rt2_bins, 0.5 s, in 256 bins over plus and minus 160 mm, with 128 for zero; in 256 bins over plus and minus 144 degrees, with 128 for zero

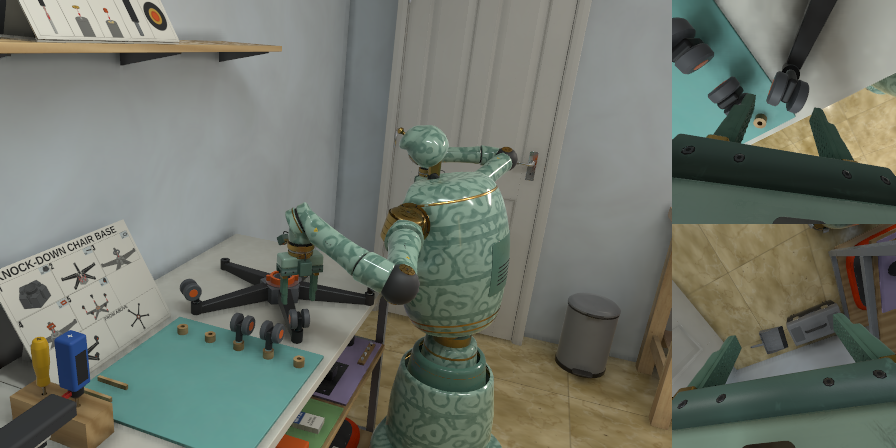R 327 -428 161, 0 -1 -100, 0 100 -1, 110. L 255 537 140, -1 2 -100, -57 -82 0, 66. Base. Camera -477 1608 791, 48 -81 -32, -85 -53 7

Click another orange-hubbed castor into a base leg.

0 128 128 128 128 128 128 0 130 149 131 130 131 161 103 128 128 128
